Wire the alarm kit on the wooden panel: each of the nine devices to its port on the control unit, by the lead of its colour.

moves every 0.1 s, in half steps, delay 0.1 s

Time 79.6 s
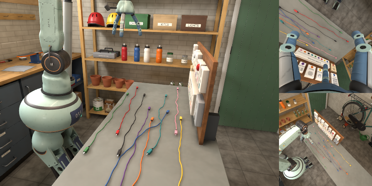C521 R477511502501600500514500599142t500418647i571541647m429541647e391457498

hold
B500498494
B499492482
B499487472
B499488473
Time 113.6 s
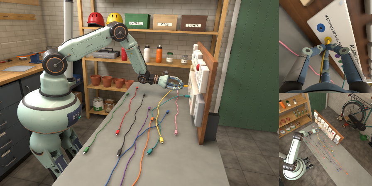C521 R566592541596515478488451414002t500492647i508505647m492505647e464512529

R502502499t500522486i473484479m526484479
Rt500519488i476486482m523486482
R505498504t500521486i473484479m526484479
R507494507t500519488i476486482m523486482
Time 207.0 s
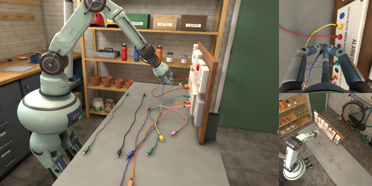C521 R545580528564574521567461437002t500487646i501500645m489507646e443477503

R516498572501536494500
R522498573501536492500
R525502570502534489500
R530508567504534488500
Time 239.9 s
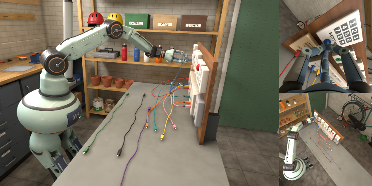C521 R577556577596515478488451414000t500493646i508504645m494503646e456510542

R514506495i469483474m530483473
R509506496t500518488i476487482m523487481
R508506497t500502496i493497495m506497494
R503504498t500489500i508505500m491505500
R497502500t500486501i510507502m488507501
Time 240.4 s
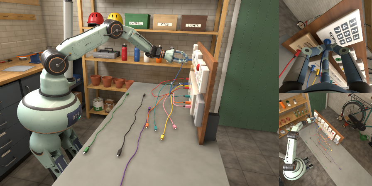C521 R577556577596515478488451414001t500491646i508504645m493503645e456509542

R492496503t500487501i512508502m487508501
R483484504t500494501i509505502m492505501
R476472505t500499500i503501500m498502500
R470462506i499499500
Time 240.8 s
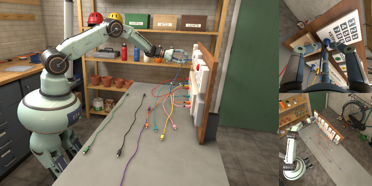C521 R575554577596516478488451414028t500478647i519511647m481511646e454505541

R463456507500498500500t500501500
R452456495500492503500
R441462476496486505500
R433482444496478508500
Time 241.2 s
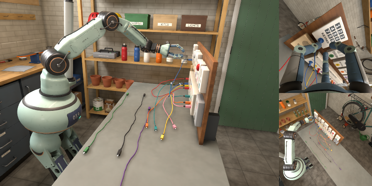C521 R566545577597516482493450413025t500479647i518510646m482511646e446491536

R433508415494470509500
R438526402494466512500
R438536399493462515500
R447536408492464513500
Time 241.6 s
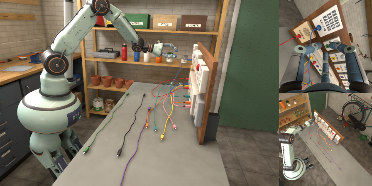C521 R551547560597522504516446417025t500479647i518510646m482511646e436475517

R454534418494468512500
R462532426494470512500
R465532429494470512500
R467528435495470511500
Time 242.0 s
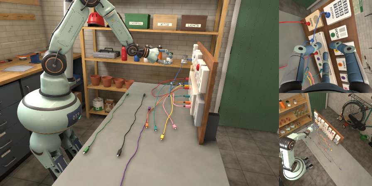C521 R541554543591531526540444427025t500479647i518510646m482511646e431469504

R468526437495472511500
R469528439494472509500
R468530437494470509500
R467532433494466512500
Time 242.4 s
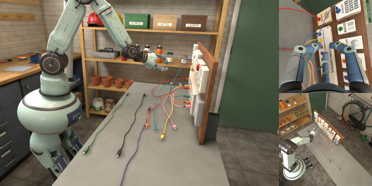C521 R534561529581538544558445440025t500479647i518510646m482511646e430468495

R465534429494464512500
R461540420494462512500
R456548411492458513500
R454552408490456514500
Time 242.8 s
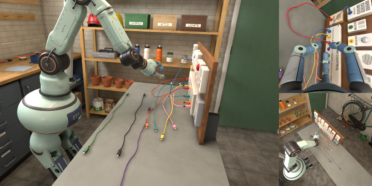C521 R525569512563547561576448461025t500479647i518510646m482511646e435472483

R452556404490456514500
R454560410492458513500
R459562418494462512500
R467564433494468509500
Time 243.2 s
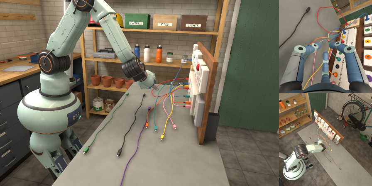C521 R514582492537557574589455490025t500479647i518510646m482511646e443481469

R476564449495474506500
R485562469495480506500
R494556487496486505500
R499546498498490504500
